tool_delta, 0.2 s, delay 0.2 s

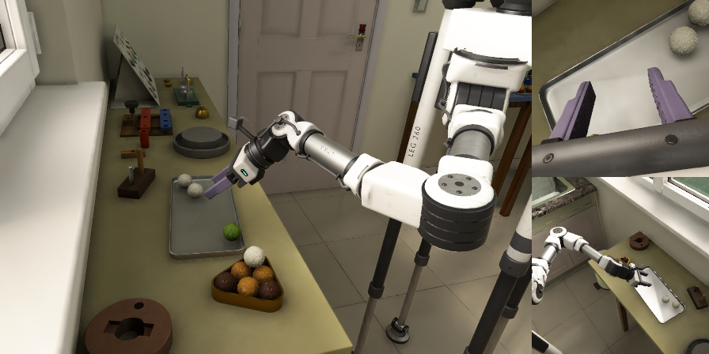R -89 451 777, -72 69 10, 15 0 99, 56. Camera 1352, 3 48 88, 100 -6 0

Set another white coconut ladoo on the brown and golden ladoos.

R518570554494501507500
